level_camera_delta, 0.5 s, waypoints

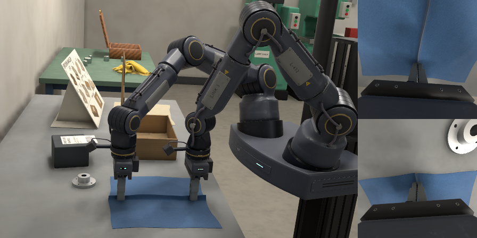R -119 577 1146, 0 100 0, -17 0 99, 2. L 87 576 1174, 0 100 0, -16 0 99, 2. Base. Camera 1392, 2 28 96, 100 -8 0

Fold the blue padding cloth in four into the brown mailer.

R510422483500499500503 L511422483500499500503 B500500500
